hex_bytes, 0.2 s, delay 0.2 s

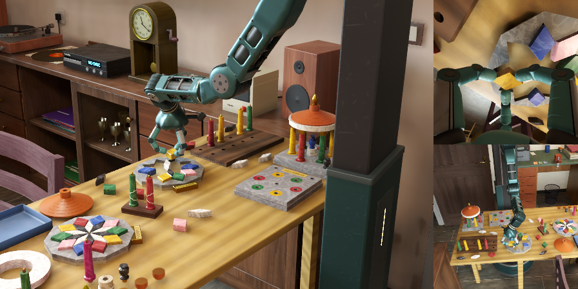R -136 732 1775, 0 100 0, -45 0 -89, 35, tips 0 -26 136, 22 13 136, -23 13 137. Base. Camera 1615, 0 37 93, 100 0 0

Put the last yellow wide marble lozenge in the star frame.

7FD80485E7FF80281DDC4800800800800800800800800800800800800
